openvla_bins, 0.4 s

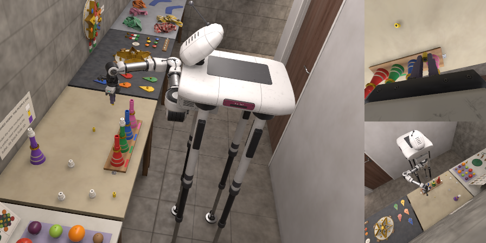R -424 -126 1822, -13 76 64, 16 -62 77, 13. Base. Camera 1301, 12 -76 -63

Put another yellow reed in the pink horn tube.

187 100 105 128 127 126 0 128 128 128
